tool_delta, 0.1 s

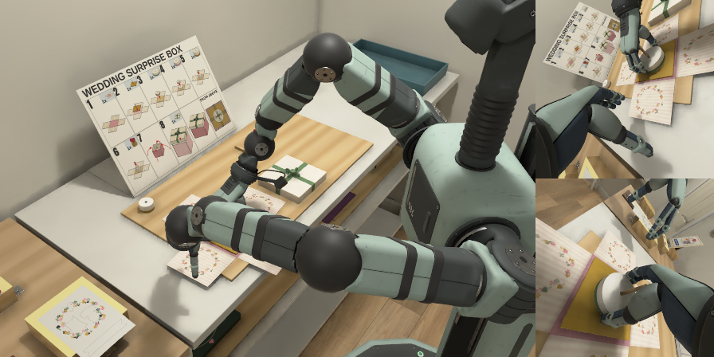R -81 844 897, -1 100 1, -79 0 -62, 65, tips 13 1 105, 21 79 105, 5 79 106, -9 36 48. L -150 788 739, 0 100 0, 30 0 -95, 81, tips 13 10 103, 18 -89 104, 3 -89 105, -11 -90 102. Base. Camera 880, 1 62 78, 100 -1 0

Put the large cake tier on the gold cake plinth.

R500500503500500500485t501506501i499495500m500498500r500500500 L500500500 B500500500
